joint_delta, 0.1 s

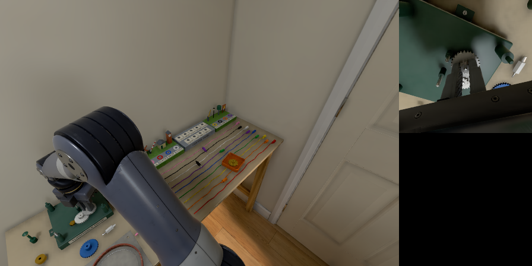R joints -21 40 80 0 60 68, 518 173 831, 0 0 -100, -74 -67 -1, 13. Torso joints 390. Base. Camera 6 97 1428, 59 -52 -62, -66 -75 0

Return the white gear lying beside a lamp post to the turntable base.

R500501500500499500512 B500500500
